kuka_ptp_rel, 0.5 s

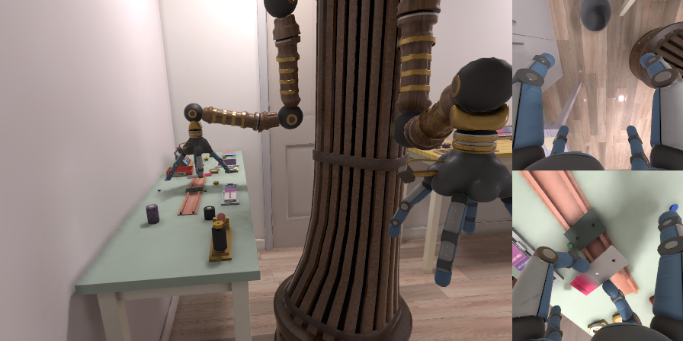R joints 8 -13 39 111 8 -100 76, 296 -556 54, 0 -1 -100, -51 -86 1, 39, tips 0 -32 163, 134 0 167, 0 27 163, -133 0 167. L joints 23 4 6 110 0 -114 61, 492 466 147, 0 0 -100, 0 -100 0, 195, tips 0 110 179, 110 0 179, 0 -110 179, -110 0 179. Torso joints 568. Base. Camera 1095 537 445, -71 -65 -27, -67 74 -4

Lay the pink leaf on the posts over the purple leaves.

R: PTP_REL {A1 -8.04, A2 -9.82, A3 -8.66, A4 7.95, A5 3.08, A6 1.89, A7 -16.30}
R: GRIP(35.6)
R: SET_index({index_x 1.6, index_y 0.0, index_z -0.9})
R: SET_ring({ring_x -1.4, ring_y 0.0, ring_z -0.6})
L: PTP_REL {A1 -0.01, A2 0.06, A3 -0.01, A4 -0.08, A5 -0.01, A6 0.00, A7 0.01}
